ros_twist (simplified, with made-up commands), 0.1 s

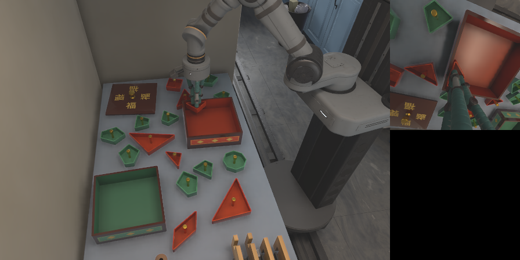R 507 -195 75, 0 1 -100, -75 67 1, 12. Base. Camera 792 654 856, -22 -65 -73, -95 31 0

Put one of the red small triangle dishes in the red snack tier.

twist: {linear: {x: -0.001, y: -0.003, z: -0.067}, angular: {x: 0.00, y: 0.00, z: 0.00}}
gripper: {position: 0.009}
cmd_vel: {linear: {x: 0.000, y: 0.000}, angular: {z: 0.00}}
